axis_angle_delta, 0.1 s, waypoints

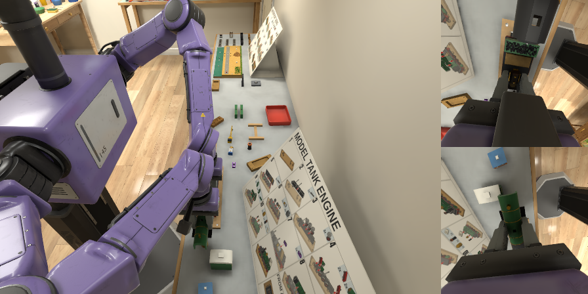R 387 -156 111, 0 0 -100, -100 -2 0, 32. L 384 -14 67, 0 0 -100, -100 -1 0, 28. Base. Camera 479 -485 701, -8 72 -69, 100 7 -3

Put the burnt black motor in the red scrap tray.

right position: 0.0 0.0 0.1; rotation: -0.02 0.82 0.57 0.5; gripper: 2.1
left position: 0.0 0.1 0.1; rotation: -0.84 0.53 0.07 0.7
base: 0.1 0.0 0.0
